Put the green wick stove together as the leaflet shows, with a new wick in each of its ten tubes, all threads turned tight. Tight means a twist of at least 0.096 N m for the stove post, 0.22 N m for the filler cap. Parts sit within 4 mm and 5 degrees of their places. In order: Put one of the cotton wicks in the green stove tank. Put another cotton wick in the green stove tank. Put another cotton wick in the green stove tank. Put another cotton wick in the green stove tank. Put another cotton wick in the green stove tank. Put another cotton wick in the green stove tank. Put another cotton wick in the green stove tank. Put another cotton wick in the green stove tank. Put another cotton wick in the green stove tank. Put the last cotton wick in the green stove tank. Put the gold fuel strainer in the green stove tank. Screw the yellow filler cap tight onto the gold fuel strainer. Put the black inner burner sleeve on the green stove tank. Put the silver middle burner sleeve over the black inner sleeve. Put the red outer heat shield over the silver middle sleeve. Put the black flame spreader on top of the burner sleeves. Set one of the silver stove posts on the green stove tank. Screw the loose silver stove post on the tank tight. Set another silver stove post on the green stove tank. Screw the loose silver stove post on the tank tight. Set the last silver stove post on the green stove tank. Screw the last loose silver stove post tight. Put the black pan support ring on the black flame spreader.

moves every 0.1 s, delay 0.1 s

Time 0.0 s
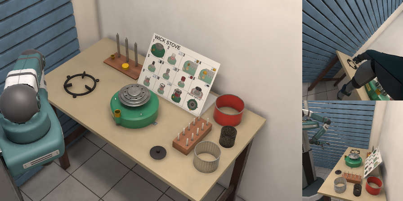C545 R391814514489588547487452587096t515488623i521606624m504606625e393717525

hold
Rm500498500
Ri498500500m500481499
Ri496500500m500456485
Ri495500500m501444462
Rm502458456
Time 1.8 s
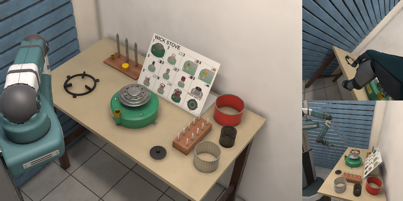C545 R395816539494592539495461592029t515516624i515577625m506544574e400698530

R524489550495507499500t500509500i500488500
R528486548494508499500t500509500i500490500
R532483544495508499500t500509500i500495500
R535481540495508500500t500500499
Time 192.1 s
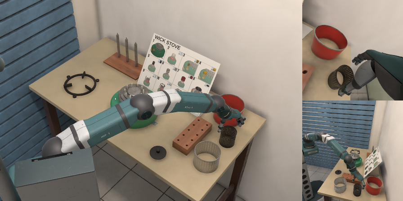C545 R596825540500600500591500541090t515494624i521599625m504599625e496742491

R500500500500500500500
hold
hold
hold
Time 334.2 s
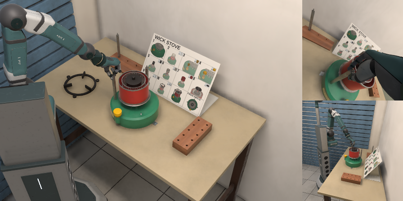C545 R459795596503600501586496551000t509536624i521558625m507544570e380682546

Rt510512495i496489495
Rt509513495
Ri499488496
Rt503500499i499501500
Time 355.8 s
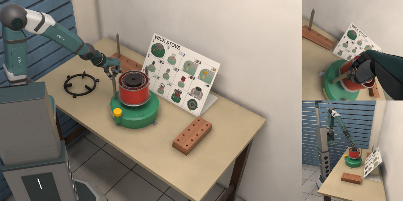C545 R459795596503600501586497551002t512535624i518559625m507544570e380682546

Rt504500499i497501500
Rt503498500i498503500
Rt503496500i498505500
Rt500497500i500504500
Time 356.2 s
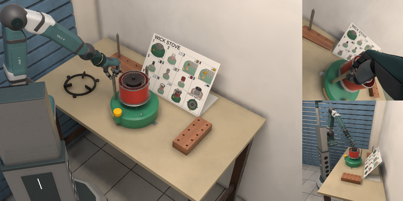C545 R459795596503600501586496551007t516531624i515563625m507544570e380682546

Rt495499500i505502500
Rt489503500i510498500
Rt488506500i512495500
Rt492507499i508494499
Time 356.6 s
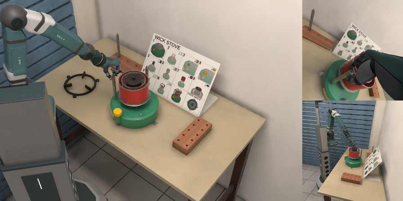C545 R459795596503600501586496551005t506532624i525562625m507544570e380682546

Rt500509499i501492499
Rt507511498i495489497
Rt510512498i494487496
Rt511508499i496492498
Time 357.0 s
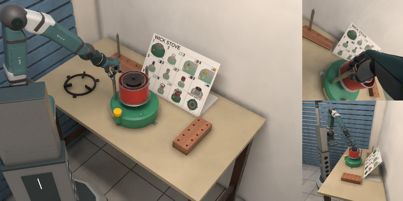C545 R459795596503600501586496551000t505539624i525555624m507544570e380682546

hold
Rt511508498i496493497
Rt511509497i496492496
Rt511510496i496491495
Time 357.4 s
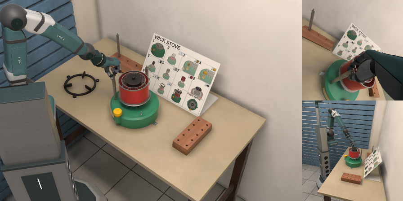C545 R459795596503600502586496551000t508536624i522557625m507544570e380682546

Ri497490496
Rt510512496i497490496
Rt509513496
hold
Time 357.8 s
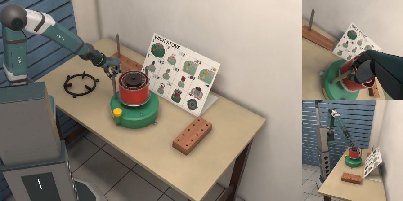C545 R459795596503600502586496551002t512534624i518559625m507544570e380682546

Rt503499500i498502500
Rt502496500i499505500
Rt501496499
Rt497498499i503503499
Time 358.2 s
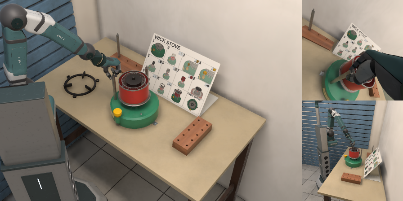C545 R459795596503600501586496551007t514531624i516563625m507544570e380682546

Rt492501500i508500500
Rt489505500i510496500
Rt491506500i509495500
Rt498508499i503493499
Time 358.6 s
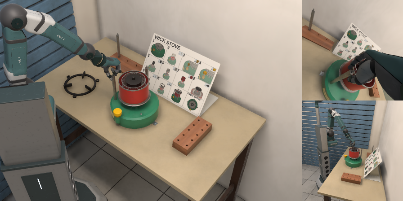C545 R459795596503600501586496551001t503535624i527559625m507544570e380682546

Rt505510499i497490498
Rt510512498i494487496
Rt511508499i495491497
Rt511508499i497493498
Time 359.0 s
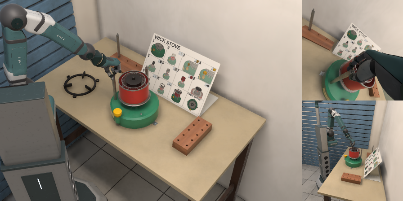C545 R459795596503600501586496551000t505538624i524555625m507544570e380682546

hold
hold
Ri497492497
Rt509509497i497492496
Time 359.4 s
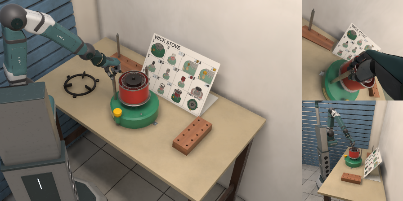C545 R459795596503600501586496551000t507537625i524556625m507544570e380682546

hold
Rt509510497
hold
Rt506513497i498490496
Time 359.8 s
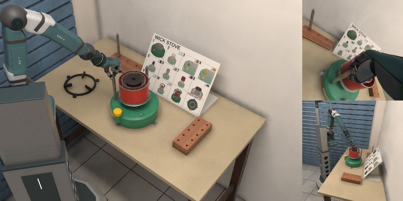C545 R459795596503600501586496551000t508536624i522557625m507544570e380682546

Rt502507498i499495498
Rt498500499i502502499
Rt497497500i503504500
Rt500496500i501505500
Rt504496500i497505501
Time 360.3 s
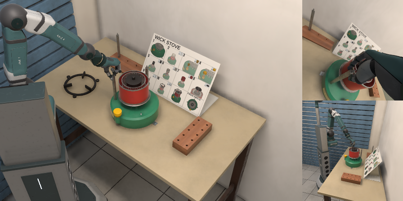C545 R459795596503600501586496551004t506533624i524562625m507544570e380682546

Rt508496500i493504500
Rt508497500i492502500
Rt499500500i500499500
Rt502499501i498500501m499499503
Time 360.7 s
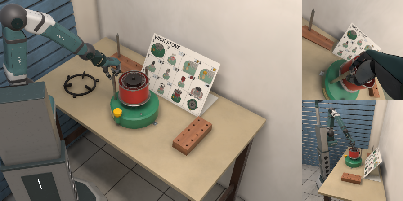C545 R459795596503600501586496551008t513530624i518564625m507544570e380682546

Rt502499500i498500500m499499504
Rt504504500i496500500
Rt502506500i499496500
Rt501505500i500497500
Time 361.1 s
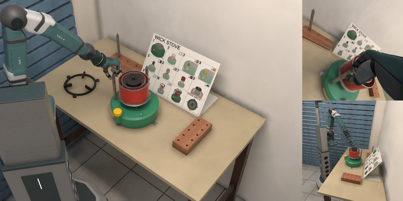C545 R459795596503600501586496551006t515532624i516564625m506543574e380682546

Rt500499500i500496500
Ri500495500
Rt500507498i500495499
Rt501514496i501491497m500500497
R500501500t502520494i502487495
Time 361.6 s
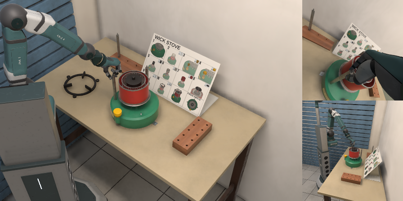C545 R459795596503600501586496551002t515534624i516560625m506543573e380682546

Rt502518495i502487495m500500497
Ri502486495m500500497
Rm500500497
Rm500500497
hold
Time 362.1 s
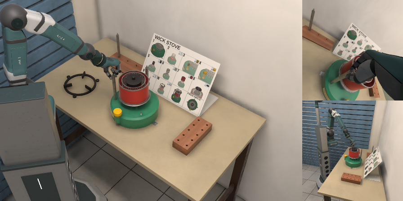C545 R459795596503600501586497551002t514534625i516560625m506544568e380682546

Rm500500497
hold
hold
Rm500500497
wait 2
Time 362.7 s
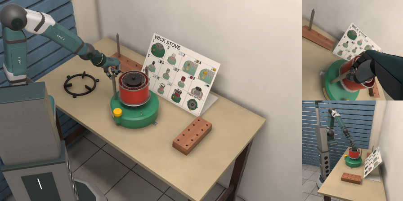C545 R459795596503600501586497551002t514535625i516560625m506544565e380682546

Rm500501498
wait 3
Rt502511496i502489496m500500501
Rt500498500i500502500m500500502
Rt499495500i501505500m500500503
Rt495497500i504504500m500500503
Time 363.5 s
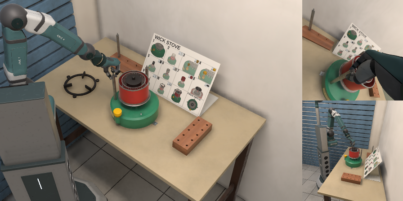C545 R459795596503600501586496551007t514531625i516562625m506545565e380682546

Rt491501500i509500500
Rt489505500i511496500m500499502
Rt492507500i508494500
Rt499509500i502492499m500500502
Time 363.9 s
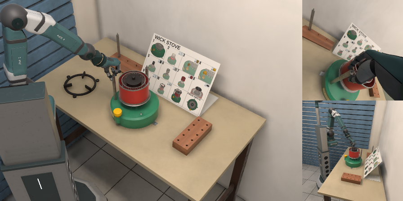C545 R459796596503600502586496551001t503535625i528559625m506544567e380682546

Rt508512499i496488497
Rt512515497i493484495
Rt515510498i495490496m500500501
hold
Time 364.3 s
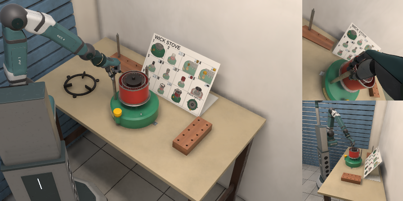C545 R459796596503600502586496551000t505538625i524555625m506544569e380682546

Rt514511497i496490495
Ri496489495
Rt513514495
Ri497487494
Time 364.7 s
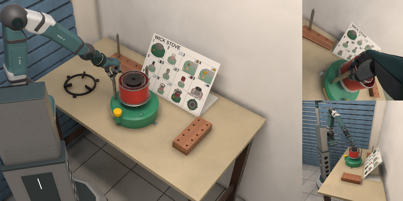C545 R459796596503600501586496551000t509536625i522556625m506544569e380682546

Rt511516494i497486494
hold
Rt509518493m500500501
Rt502500499i499502500
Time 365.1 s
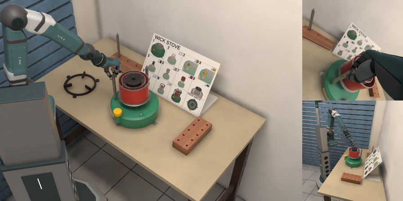C545 R459796596503600501586497551002t515534625i516558625m506544569e381682546

Rt501497499i499505500
Rt500496500i499505500
Rt498498500i502504500
Rt493500500i507501500
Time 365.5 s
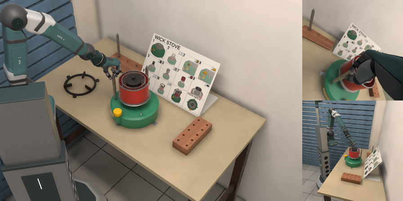C545 R459796596503600502586496551008t514530625i517564625m506544570e380682546

Rt489504500i511497500
Rt488506500i510494500
Rt494508500i505493500
Rt504511499i498489498
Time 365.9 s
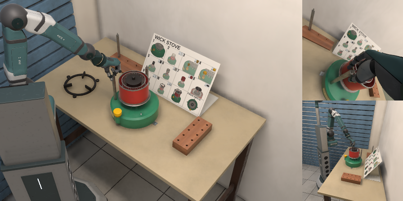C545 R459796596503600502586496551000t502536625i527557625m506544570e380682546

Rt512515497i494485495
Rt513515497i494485495
Rt513508498i496491496
Ri496491496
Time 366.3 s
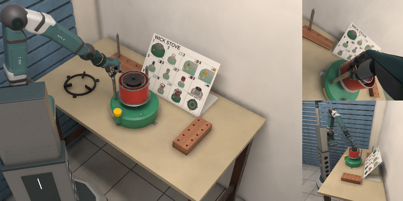C545 R459796596503600502586496551000t505540625i524554625m506544570e380682546

Rt514510497i496490495
Rt513512496
Rt513514495i497488494
Rt512516494i497486494
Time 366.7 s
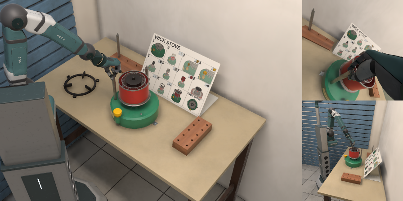C545 R459796596503600501586496551000t509536625i521557625m506544570e380682546

hold
hold
hold
Rt504498500i498503500
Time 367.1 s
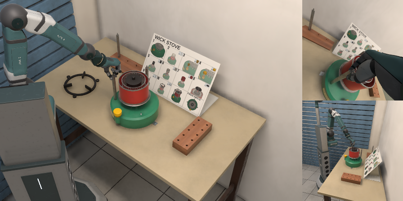C545 R459796596503600501586496551002t512534625i517558625m506544570e381682546

Rt503496500i498506500
Rt502496500i500505500
Rt496499500i505503500
Rt490502500i509499500
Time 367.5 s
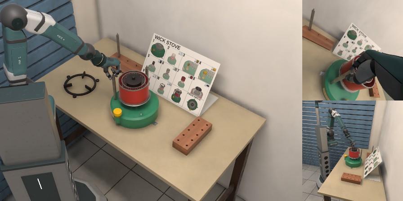C545 R459796596503600502586496551008t514530625i517563625m506544570e380682546

Rt488506500i511495500
Rt491507499i507494499
Rt500510499i501491499
Rt509513498i495487497
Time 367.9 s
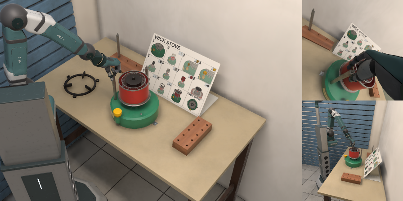C545 R459796596503600501586496551000t503538625i526556625m506544570e380682546

Rt514515497i494484495
Rt515509498i496490496
Rt514509498i496490496
Rt514510497i495490495
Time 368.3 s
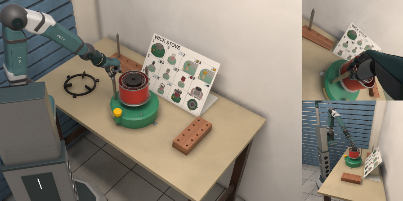C545 R459796596503600502586496551000t505538625i524555625m506544570e380682546

Rt514512497
Rt514514495i496488494
hold
Rt515515494i498487494
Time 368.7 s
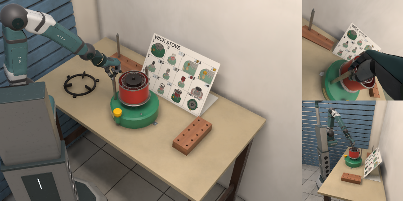C545 R459796596503600502586496551000t505537624i519556625m506544570e381682546

Rt515516495
hold
Rt510497501i498504501
Rt510494501i498507501
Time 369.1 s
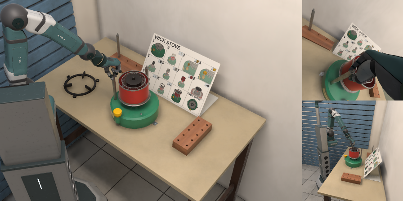C545 R459796596503600502586496551002t507534624i516559625m506544570e381682546

Rt510494501i498507500
Rt501498500i502504500
Rt492501500i507500500
Rt488504500i511496500
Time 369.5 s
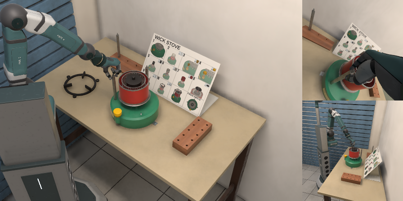C545 R459796596503600502586496551008t512531625i518564626m506544570e380682546

Rt489506500i510494500
Rt496508500i504492499
Rt506512499i497489498
Rt513516497i494485495
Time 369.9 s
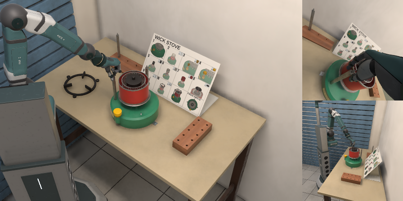C545 R459796596503600501586496551000t503538625i526555625m506544570e380682546

Rt515510498i495489496
Ri496490496
Rt514510498i496490496
Rt514511497i496490495
Rt514512496i496489495
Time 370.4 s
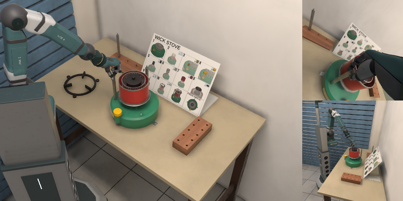C545 R459796596503600502586496551000t505538625i523555625m506544570e381682546

Rt515513495
Rt515515495i497488495
Rt516516495
hold
